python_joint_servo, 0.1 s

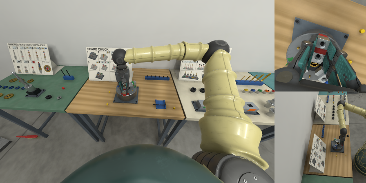R joints 106 39 82 119 -78 -86 -83, 612 -57 978, 0 0 -100, 31 95 0, 25. Torso joints 574. Base. Head -15 45. Camera 129 -22 1425, 68 -18 -71, -26 -97 0
arm.servo_j([1.849, 0.679, 1.434, 2.075, -1.364, -1.501, -1.449])
arm.gripper.move(0.025)
torso.move(0.574)
base.move(0.000, 0.000, 0.000)
head.move(-0.261, 0.785)

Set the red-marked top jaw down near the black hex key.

arm.servo_j([1.853, 0.680, 1.435, 2.072, -1.354, -1.503, -1.453])
arm.gripper.move(0.012)
head.move(-0.259, 0.784)
